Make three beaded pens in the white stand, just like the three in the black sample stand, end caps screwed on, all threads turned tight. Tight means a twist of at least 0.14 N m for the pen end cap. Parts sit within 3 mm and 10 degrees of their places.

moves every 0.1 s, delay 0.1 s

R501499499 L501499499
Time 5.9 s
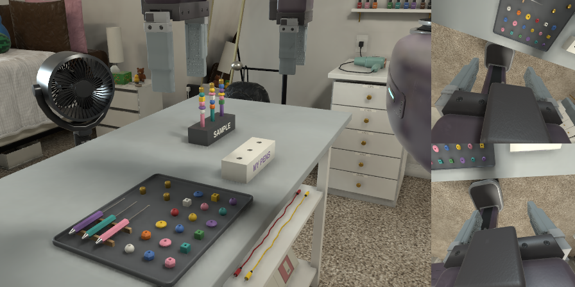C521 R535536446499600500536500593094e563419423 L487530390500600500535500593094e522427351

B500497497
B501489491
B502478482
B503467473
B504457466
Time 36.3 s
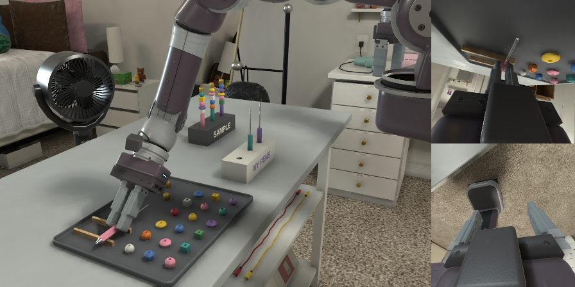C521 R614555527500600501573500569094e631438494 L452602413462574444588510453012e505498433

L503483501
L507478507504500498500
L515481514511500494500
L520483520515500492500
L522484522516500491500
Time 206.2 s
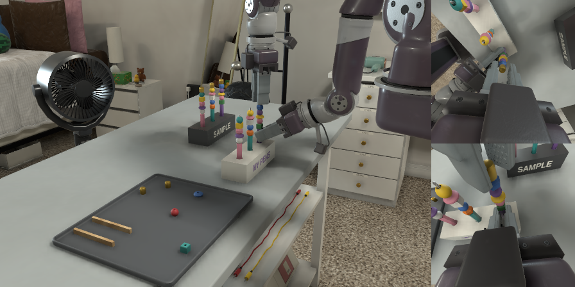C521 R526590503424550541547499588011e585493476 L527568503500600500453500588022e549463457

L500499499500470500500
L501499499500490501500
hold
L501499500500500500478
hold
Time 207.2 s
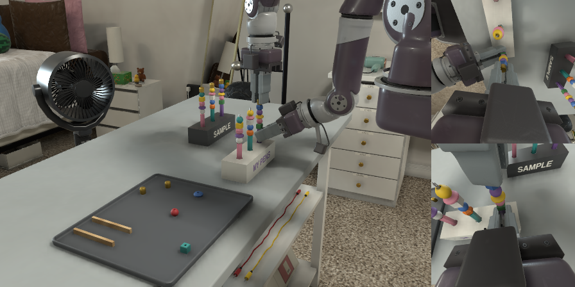C521 R526590503424550541547500588011e585493476 L527568503500600500442500582012e549463457

L501499499500550500500
L501499500500550500500
L501499500500551499500
L501499500500551499500
L501499500500551500500
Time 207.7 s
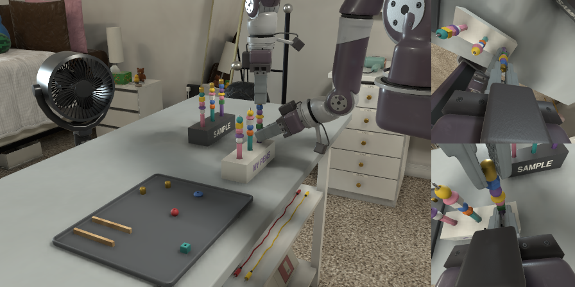C521 R526590503424550541547500588011e585493476 L527568503500600499535500594012e549463457

L501499500501551500500
L501499500501550499500
L500499500500551500500
L501499501500552500500
L501499501500551500500
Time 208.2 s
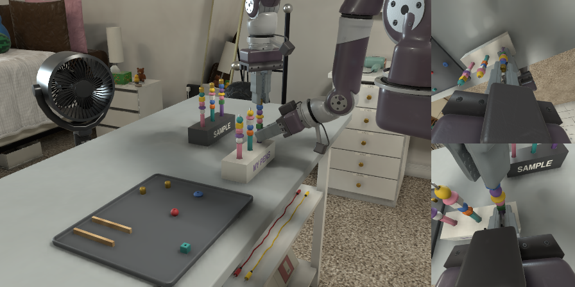C521 R526590503424550541548501588011e585493476 L527568503500600499597500523012e549463457

L501499501500550500500
L501499500501548499500
L501499500501538499500
L502499500500525500500
L502499501500518500500
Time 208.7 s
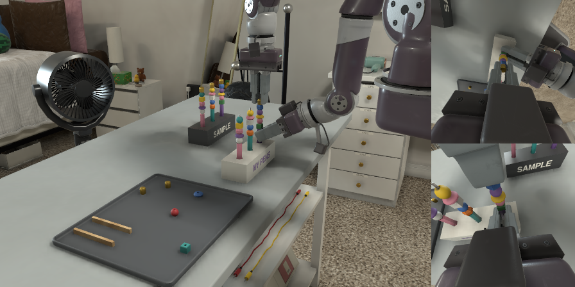C521 R526590503424549541548500588011e585494476 L526568503500600500586500450012e549463457

R501499500500500500500 L501499499500496500500
hold
hold
hold
hold
L501499500500514500500
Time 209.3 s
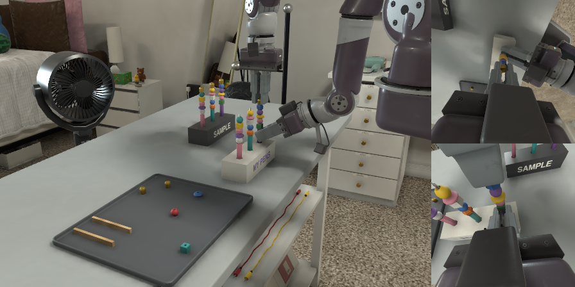C521 R526590503423549541548500588011e585494476 L526568503500600500588500453012e549463457

L501499500500528500500
L501499499500533500500
L501499499500531500500
L501499499500519500500
hold
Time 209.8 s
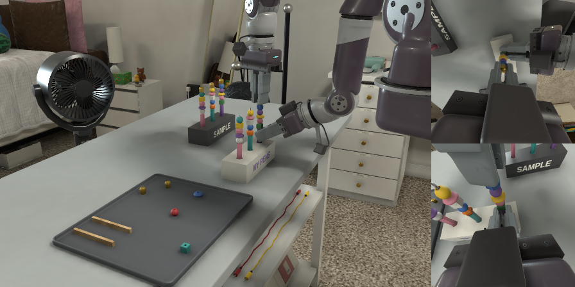C521 R526590503424549542548500588011e585494476 L526568503500600500557500418012e549463457

hold
L501499499500501500500
hold
hold
R501499500500500500519 L501499500500500500513
hold
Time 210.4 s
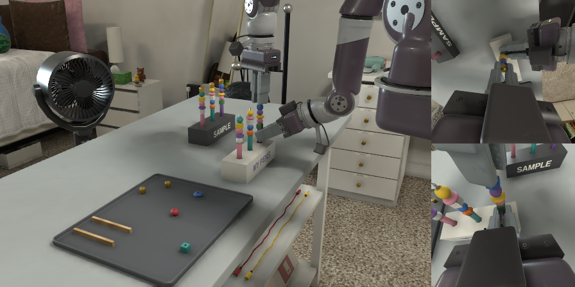C521 R526590503424549542548500588011e585494476 L526568503500600500554500416012e549463457

hold
hold
R502499498 L501497499
R508496495 L501487499
R514494492 L498477497500499500500
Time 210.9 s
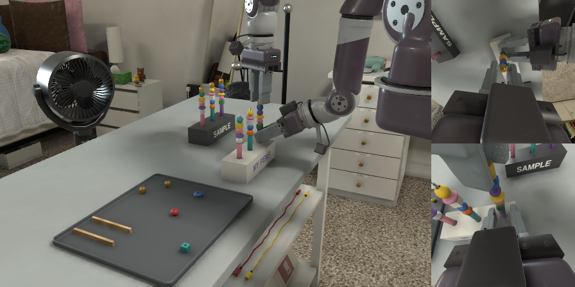C521 R527589502424550542548500588030e585493475 L526565503500600500554500416025e549462456

R515493491 L484480486500493500500
R513494493 L468489475500486500500
R507497496 L459496469500483500500
L457500468499482500500
L458505468499481500500
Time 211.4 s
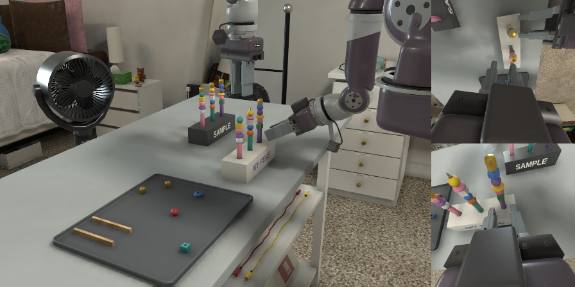C521 R532587499424549542548500588030e587490473 L509560490501600500573500432025e541458447

R501499500 L461510469500481501500
L464518471500481501500
L466527473499481501500
L469534476499481501500
L471539478500481501500
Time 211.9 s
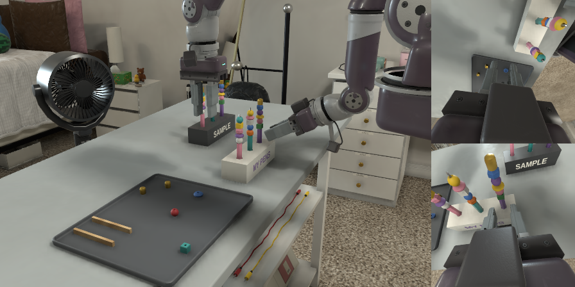C521 R532587499424549542548500588030e587490473 L489572475501600500593499462025e527467443

L472542479500481501500
L473541479500482501500
L474539479500482502500
L476536481500484502500
L482528486500488501500
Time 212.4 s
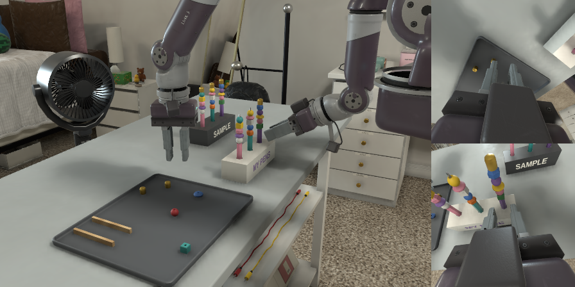C521 R532587499424549542548500588030e587490473 L474594464501600500600499495025e514485439

L489517491500492501500
L495508496
L500502499500499501500
hold
hold
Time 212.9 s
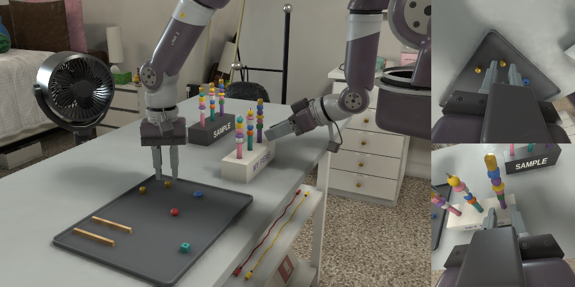C521 R532587499424549542548500588030e587490473 L470599462500600500600500503025e511490438

hold
hold
L501499501
L502498501
L502498501
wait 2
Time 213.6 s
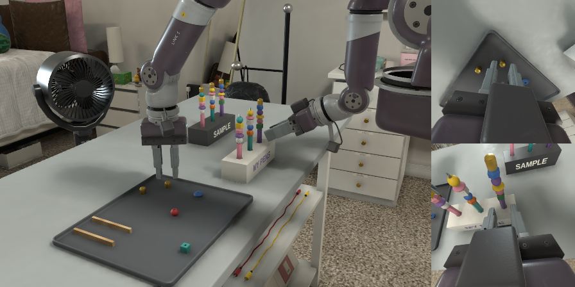C521 R532587499424549542548500588030e587490473 L471599462500600500600500502025e512490439

L500507500500499500500
L500514500500498501500
L500514500
L501509500
L501504499500500500500
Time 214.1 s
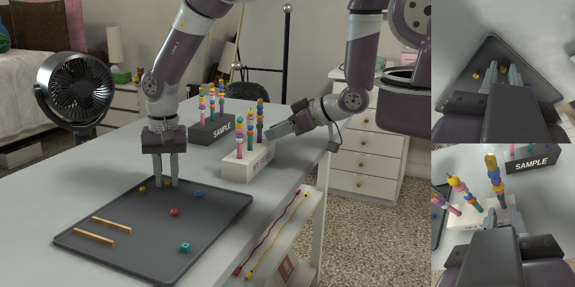C521 R532587499424549542548500588030e587490473 L470605462500600500600500504025e511495439

hold
hold
L502499500500500500475
hold
hold
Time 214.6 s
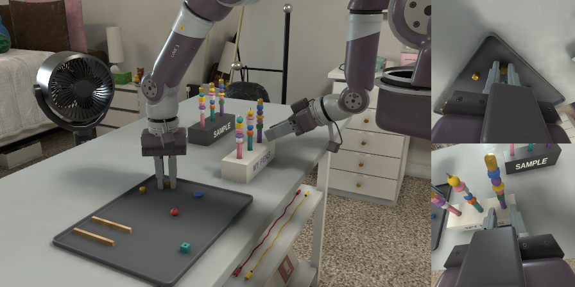C521 R532587499424549542548500588030e587490473 L470605462500600500600500504012e511496439

hold
L501497500
L502488501
L504477502500499500500
L510469505500494500500
L517465509499488500500
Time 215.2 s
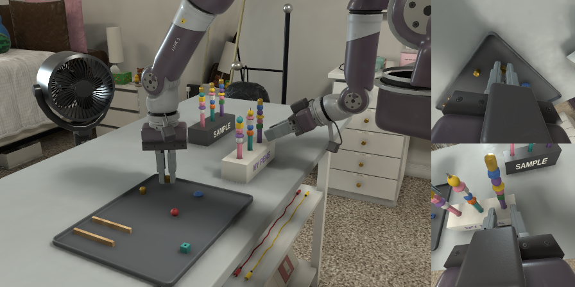C521 R532587499424549542548500588030e587490473 L471599463500600500600500506012e513488439

L521464511499484500500
L522463513500483499500
L523463513500483499500
L524463513500483499500
L524463513500483499500
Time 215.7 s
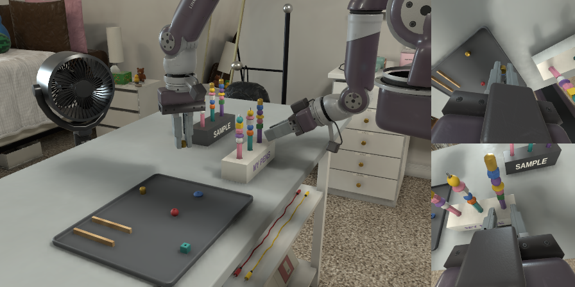C521 R532587499424549542548500588030e587490473 L482579469499600500593501536012e523470441

L524464513499483499500
L526468514499483499500
L528473516500483499500
L531480518500483500500
L534486519500483500500
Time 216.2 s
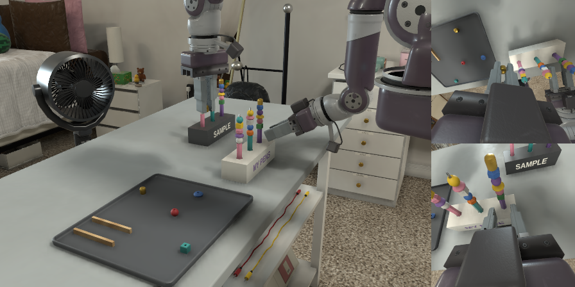C521 R532587499424549542548500588030e587490473 L496562477499600500577500564012e535458442

L536493520500483499500
L536497520500483499500
L531500518500484499500
L525501514500486499500
L519503510500490500500
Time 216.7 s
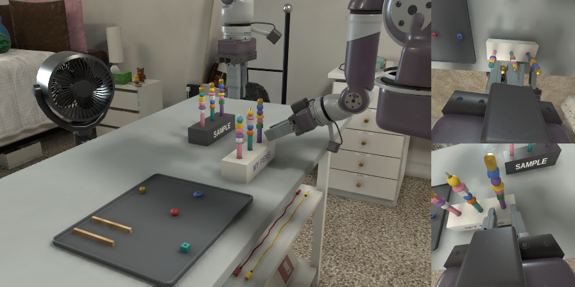C521 R532587499424549542548500588030e587490473 L513560487500600500554500584012e544456446

L514505507500494500500
L508503504
L503500501
hold
hold
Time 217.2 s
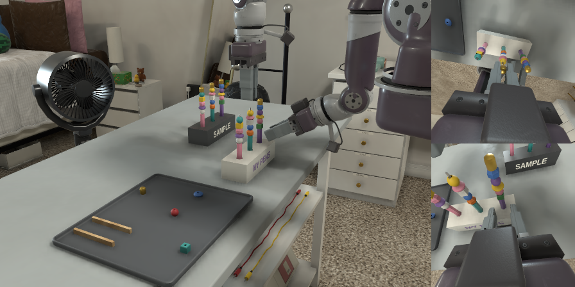C521 R532587499424549542548500588030e587490473 L518562490500600499547500588012e546457448

hold
hold
L501500500
L502502499
L502504499
L502504499
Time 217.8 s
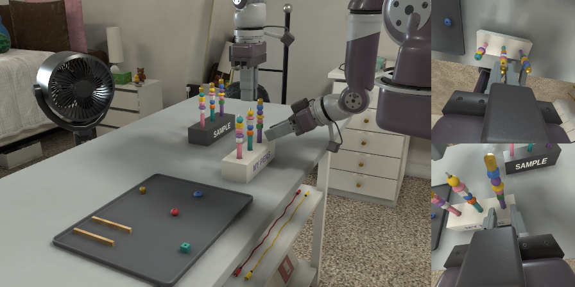C521 R532587499424549542548500588030e587490473 L518563490500600499547500588012e546457448

L503504499
L503504499
L502504499
L502504499
L502504499
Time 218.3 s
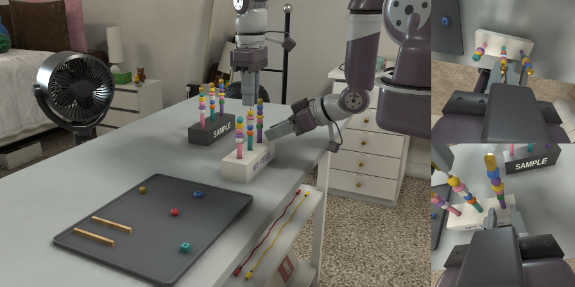C521 R532587499424549542548500588030e587490473 L519566490500600499547500588012e545458449

L502504499
L501503500
L501503500
L501503500
L501503499
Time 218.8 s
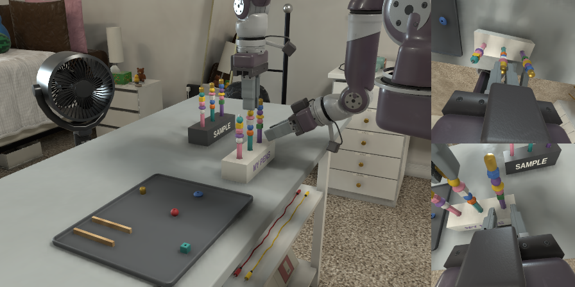C521 R532587499424549542548500588030e587490473 L519568490500600500547500588012e545460450

L501499499
hold
hold
hold
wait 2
L501499499500523500500
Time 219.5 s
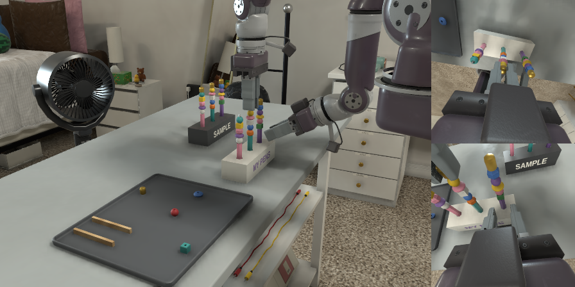C521 R532587499424549542548500588030e587490473 L519568490500600500547500588012e545460450

L501499499500546500500
L501499499500554500500
L501499500500554500500
L501499500500553500500
L501499500500554500500
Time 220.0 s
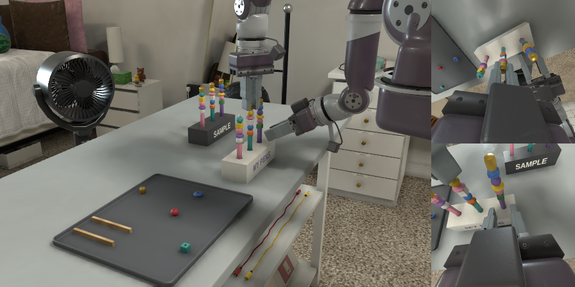C521 R532587499424549542548500588030e587490473 L519568490500600500598500521012e545459450

L501499500500554499500
L501499500500555499500
L501499499500554500500
L501499499500554500500
L501499500500555499500
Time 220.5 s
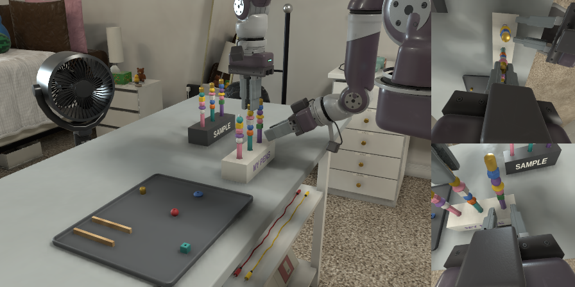C521 R532587499424549542548500588030e587490473 L519568490499600500568500427012e545459450

L501499500500555499500
L502499499501554500500
L502499499501554500500
L501499499500554499500
L501499500500550499500
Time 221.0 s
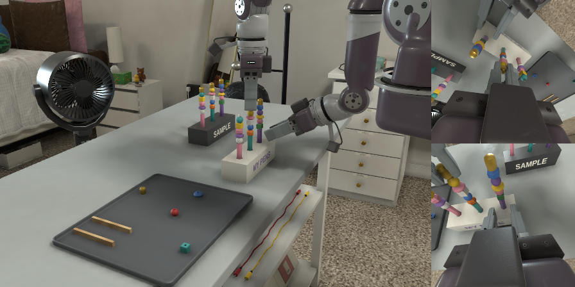C521 R532587499424549542548500588030e587490473 L519568490499600500471500404012e545459450

L501499500500531500500
L502499499500510500500
hold
hold
L501499500
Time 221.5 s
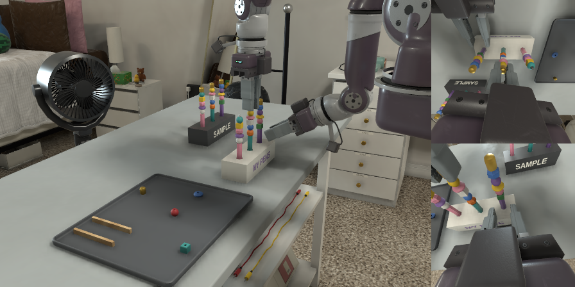C521 R532587499424549542548500588030e587490473 L519568490500600500437500422012e545459449

hold
R499499496 L501499500500488500510
R496499490 L501499499500466500500
R494499485 L501499499500451500500
R493499483 L501499499500446500500
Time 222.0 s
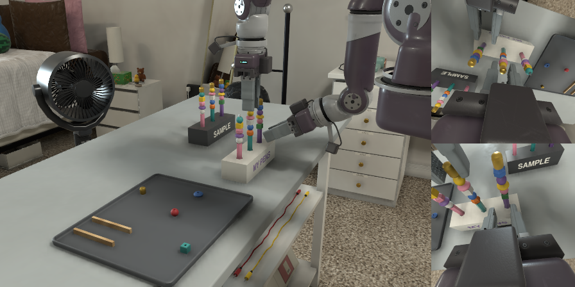C521 R531587495424549542548500588030e586491470 L519568490500600500477500403022e545459450

R492499483500499500500 L501499500500446500500
R491499483 L501499500500445500500
R493499484 L501499500499445500500
R495499486 L501499499499446500500
R496499490 L501499500500446501500
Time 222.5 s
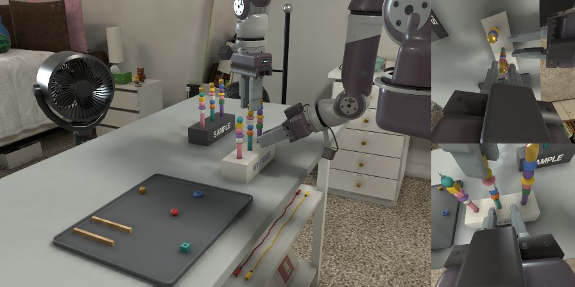C521 R526587487424550541547500588030e585491463 L519568490500600500572500431022e545459450

L501499500500446501500
L501499500500446500500
L501499500500446500500
L501499499500446500500
L502499499499445500500
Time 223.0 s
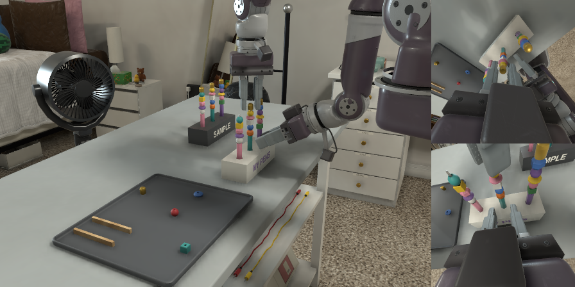C521 R525587486424550541547500588030e585491462 L519568490500600500596500527022e545459450

L501499500499445500500
L501499500500445501500
L501499500500446501500
L501499500500446500500
L501499500500445500500
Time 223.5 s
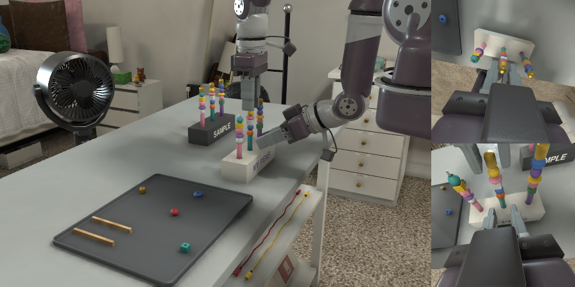C521 R525587486423550541547500588030e585491462 L519568490500600499525500597022e545460450

L501499499500446501500
L501499499500446501500
L502499500500445500500
L501499500500445500500
L501499500500446501500
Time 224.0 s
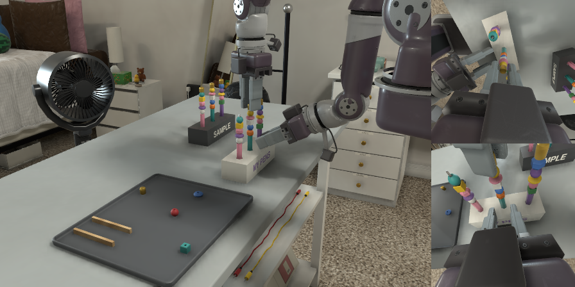C521 R525587486423550541547500588030e585491462 L519568490501600500429501570022e545459450

L501499500500458501500
L501499500500480500500
hold
hold
L501500499500501501478
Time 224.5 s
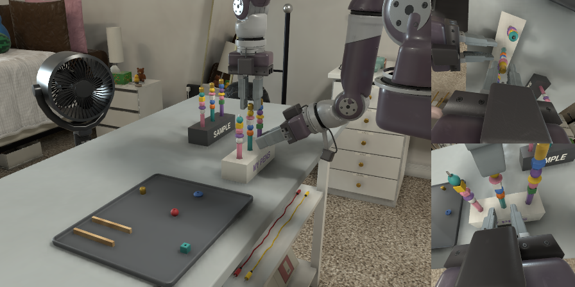C521 R525587486423550541547500588030e585491462 L519568490501600500407501538022e545459450

L501500500
L501499500500500500500
hold
L501499500500512500500
L501499500501535500500
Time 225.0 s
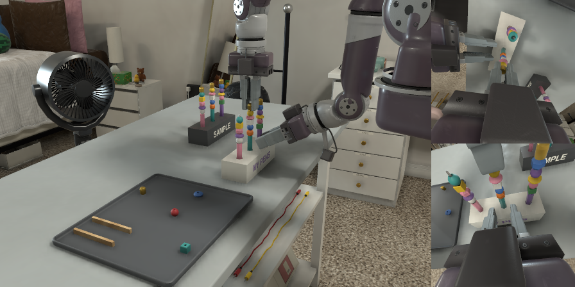C521 R525587486423550541547500588030e585491462 L519568490500600500411500545012e545460450

L501499500501550500500
L501499500500553499500
L501499500500554499500
L501499500500555500500
L502499500500554500500
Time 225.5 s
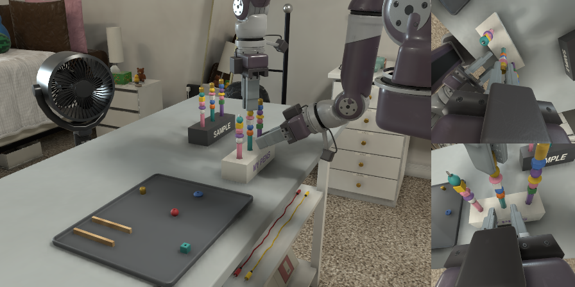C521 R525587486423550541547500588030e585491462 L519568490500600500490500600012e545460450

L502499500500554499500
L501498499500554499500
L501498499500554500500
L501499500500554500500
L501499500500554500500
